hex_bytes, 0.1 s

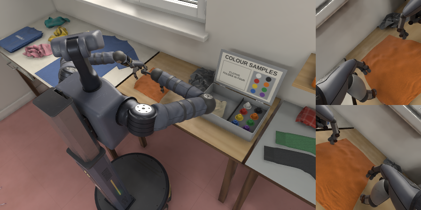R -60 962 994, -4 100 1, 49 1 87, 52, tips 15 13 124, 23 80 125, 6 80 125, -10 40 66, -21 39 59. L -223 963 1132, 3 100 -5, -78 -1 -62, 51, tips 15 -14 124, 24 -80 126, 6 -80 125, -10 -40 66, -21 -39 59. Base. Camera 1006, -8 75 66, 99 11 0

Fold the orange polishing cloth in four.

80B8438177EB7E98447998008008008008008008008008008008008008008008007F27B881580B7F67AB760800800800800800800800800800800800800800800800800800800
